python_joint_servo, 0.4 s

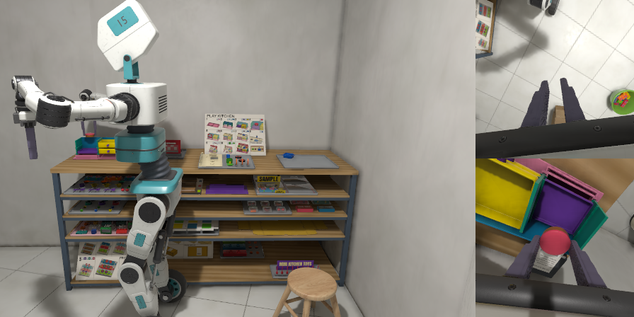R joints 65 59 -51 69 -125 95 69, 539 -570 151, 12 -29 -95, 92 38 0, 54. L joints 102 76 -84 123 -78 102 -103, 350 332 240, 0 0 -100, -48 88 0, 22. Torso joints 385. Base. Camera -413 1536 565, 0 -97 -26, -100 -1 2
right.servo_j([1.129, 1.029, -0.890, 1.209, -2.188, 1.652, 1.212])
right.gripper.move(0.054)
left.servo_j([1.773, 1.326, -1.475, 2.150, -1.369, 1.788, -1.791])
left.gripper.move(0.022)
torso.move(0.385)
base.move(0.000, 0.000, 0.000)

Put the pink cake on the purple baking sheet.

right.servo_j([1.067, 1.027, -0.898, 1.268, -2.180, 1.620, 1.267])
right.gripper.move(0.044)
